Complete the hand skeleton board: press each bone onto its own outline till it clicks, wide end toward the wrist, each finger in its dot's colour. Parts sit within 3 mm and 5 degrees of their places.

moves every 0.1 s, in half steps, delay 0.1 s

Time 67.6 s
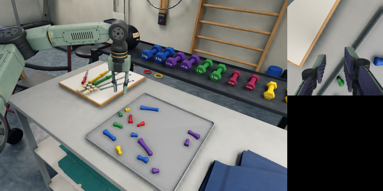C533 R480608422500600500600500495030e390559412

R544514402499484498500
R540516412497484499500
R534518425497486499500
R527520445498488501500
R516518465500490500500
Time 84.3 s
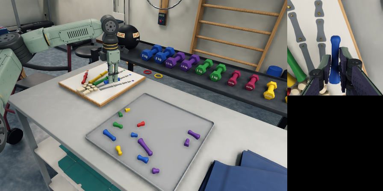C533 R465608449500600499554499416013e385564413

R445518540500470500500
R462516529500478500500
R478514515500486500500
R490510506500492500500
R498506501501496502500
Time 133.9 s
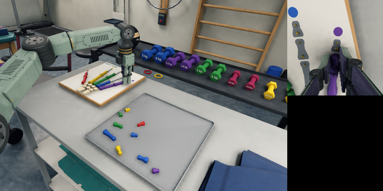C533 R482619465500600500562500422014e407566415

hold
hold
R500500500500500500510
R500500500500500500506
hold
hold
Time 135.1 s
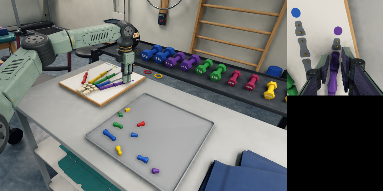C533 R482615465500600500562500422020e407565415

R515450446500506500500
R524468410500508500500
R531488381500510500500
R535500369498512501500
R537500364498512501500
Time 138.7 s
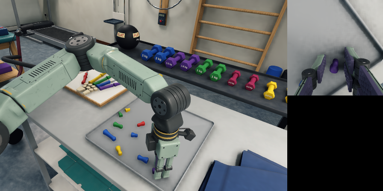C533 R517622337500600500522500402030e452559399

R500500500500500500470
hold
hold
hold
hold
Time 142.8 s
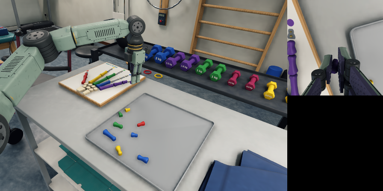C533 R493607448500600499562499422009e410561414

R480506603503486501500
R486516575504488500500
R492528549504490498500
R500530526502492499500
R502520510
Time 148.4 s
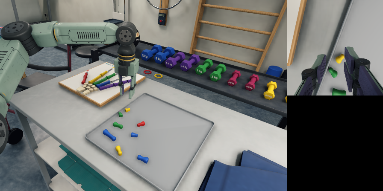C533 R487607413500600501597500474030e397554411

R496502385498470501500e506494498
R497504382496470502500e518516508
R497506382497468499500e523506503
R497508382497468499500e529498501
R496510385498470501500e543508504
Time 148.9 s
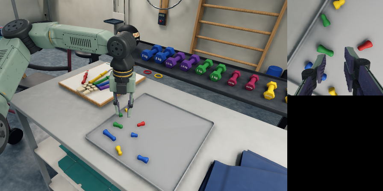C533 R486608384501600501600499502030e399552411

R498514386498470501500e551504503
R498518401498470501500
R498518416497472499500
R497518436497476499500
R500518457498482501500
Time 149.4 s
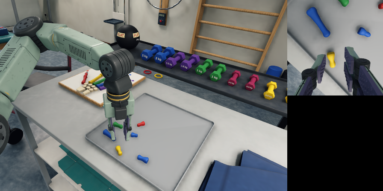C533 R485612358501600501596499527030e410549410

R501514476498488501500
R501510491
hold
R500502500500498500500
hold
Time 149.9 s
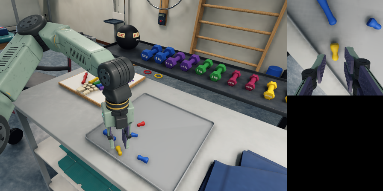C533 R485614354500600500594500534030e413548409

R500500500500500500500
R500504500500500500489
R500512500
R499524498
R500534500
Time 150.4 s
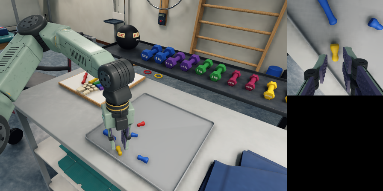C533 R485616354500600500594500535021e414548409

R500536500
R500524500
R500512500
R500504500
hold
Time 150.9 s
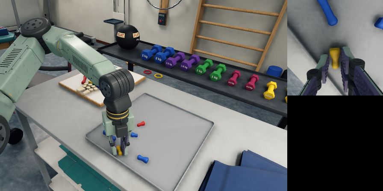C533 R485622354500600500594500535019e415550410

R500500500500500500481
hold
hold
hold
hold
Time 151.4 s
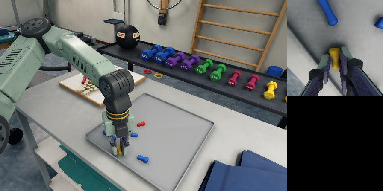C533 R485622354500600500594500535015e415550410

hold
hold
R500490500
R500478500
R500466500
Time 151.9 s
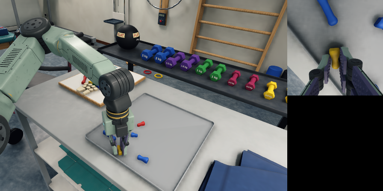C533 R485621354500600500594500535014e415550410

R500460500e493492499
R500462500
R500472500
R500486500
hold
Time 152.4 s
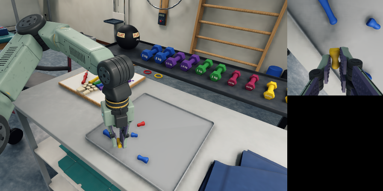C533 R485613354500600500594500535014e413547409

hold
R502494506500516500500
R505488513500534500500
R510486524498554501500
R514488533500568500500
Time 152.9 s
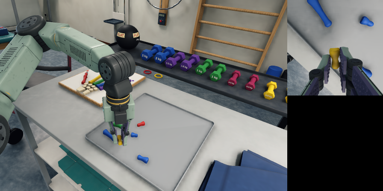C533 R486611355500600500598500520014e413548409

R518488543500574500500
R519490551500578500500e502544514
R519492553500578500500e503546514
R522494554502580499500
R521494552502578499500
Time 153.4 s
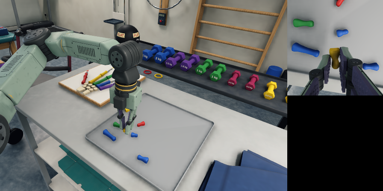C533 R490608368500600499589500453014e413559413

R521496550502578499500e496500500
R521496552502580499500e496496500
R519496553502578499500e498502501
R521498552500578500500e497494499
R520500554500578500500e499494498
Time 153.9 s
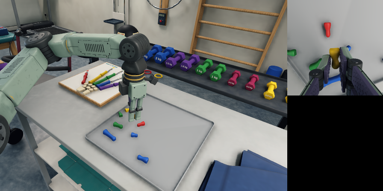C533 R496607381500600499538500407014e413562414

R522498554502578499500e503504501
R521500552501578497500e502496499
R521502552502578499500e504494498
R519500553502578499500
R521500552500578500500
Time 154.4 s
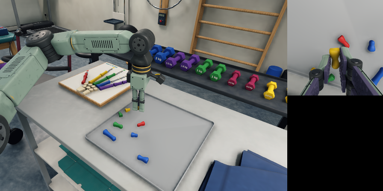C533 R501607395500600500469500405014e414561413

R521502552500578500500e513504499
R522502554502580499500e511488495
R520502554502580499500e512496497
R520502554499580498500e515510500
R521504552500578500500
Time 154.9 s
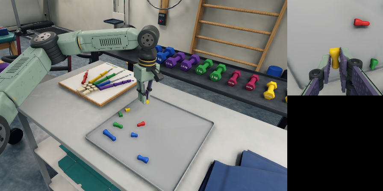C533 R506607409500600500415500448014e417562413

R521504552502578499500
R521504550502578499500
R517506547502578499500
R517508541502576499500
R513508531502566499500
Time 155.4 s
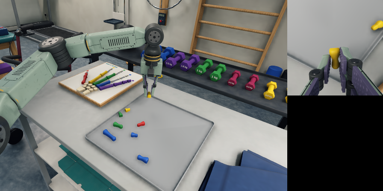C533 R511609422500600500401500515014e423565413

R510506524500552500500
R505504513500534500500
R502504506500520500500
R501502502502508499500
hold
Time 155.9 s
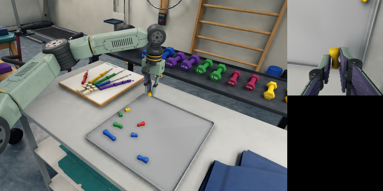C533 R513610426500600500412500548014e426567413

hold
hold
B500502500
B501507500
B502515500
B502523500
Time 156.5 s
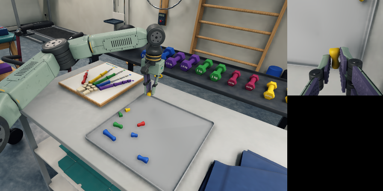C533 R512610427500600500412500548014e425567413

B503530500
B503536499
B504539499
B504540500
B504540500
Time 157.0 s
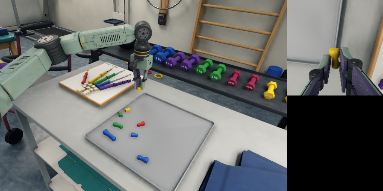C533 R500610439500600500413500548014e414567424

B504538500
B503534499
B503529499
B502523500
B502516500
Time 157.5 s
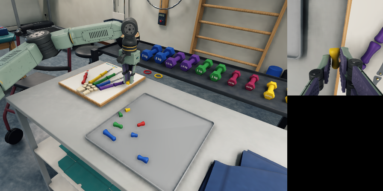C533 R486610451500600500413500549014e400567436

hold
B501504500
B503507500
B506515500
B508523500
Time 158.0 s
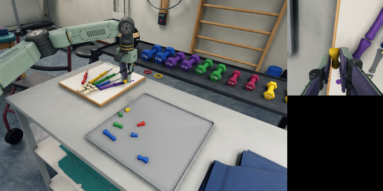C533 R484610454500600501413499549014e396567440

B510529500
B512534499
B514538499
B515540500
B516541500
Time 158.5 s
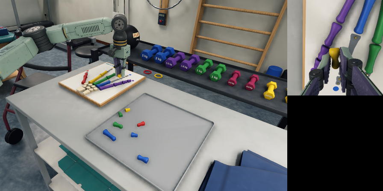C533 R474610469500600500413500549014e388567454

B516543499
B515542499
B514539500
B513536500
B512531500
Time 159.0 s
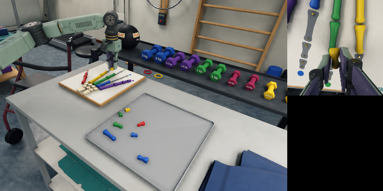C533 R462610488500600500413500549014e376567473

B510526499
B507520499
B505514500
hold
hold
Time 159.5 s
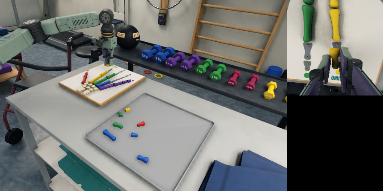C533 R456610498500600500413500549014e369567484

hold
hold
hold
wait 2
R496514500
R492526501500498500500
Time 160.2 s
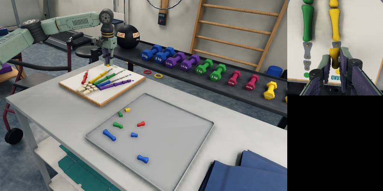C533 R456610497500600500413500549014e369567484

R492524501
hold
R500500500
hold
hold
R502504499
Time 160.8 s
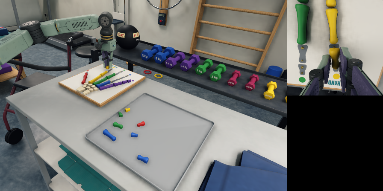C533 R455614498500600500412500548014e367569485

R502508499
R500514500
R500516500
R500516500
R500512500
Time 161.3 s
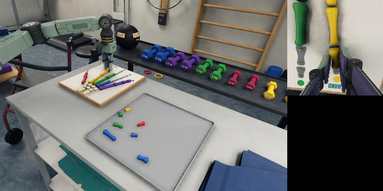C533 R455617498500600500412500548014e367570485

R500508500
R500506500
R500506500
hold
hold
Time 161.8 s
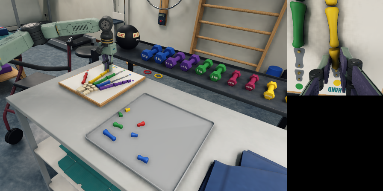C533 R455618498500600500412500548014e367571486

R500512500
R500520500
R500528500
R500532500
hold
hold
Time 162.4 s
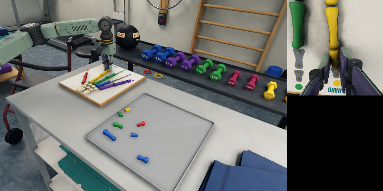C533 R455619497500600501412500548014e366572486

R501520502
R500510500
R500508500
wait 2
R500500500
hold
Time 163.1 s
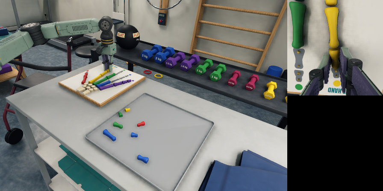C533 R455619497500600500412500548014e366571486

hold
hold
R500500500500500500510
R500500500500500500506
hold
hold
